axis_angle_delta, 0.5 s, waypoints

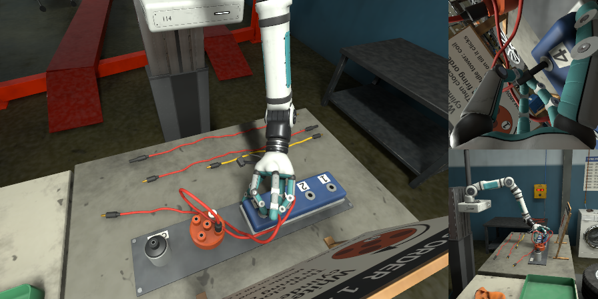R 742 50 119, 73 -43 -54, 38 90 -21, 13, tips 0 -14 146, 106 -38 133, 7 12 146, -6 13 145, -89 -29 145. Base. Camera 930 -163 637, -61 26 -75, 36 93 2

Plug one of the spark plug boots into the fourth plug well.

position: 1.2 0.2 -0.7; rotation: 0.14 -0.98 0.15 1.6; gripper: 0.0; thumb: 0.0 2.4 -1.6; index: -0.2 0.4 0.3; middle: -1.2 -1.9 -1.4; ring: 1.0 -1.8 -1.3; little: 0.0 0.0 0.0
base: 0.0 0.0 0.0
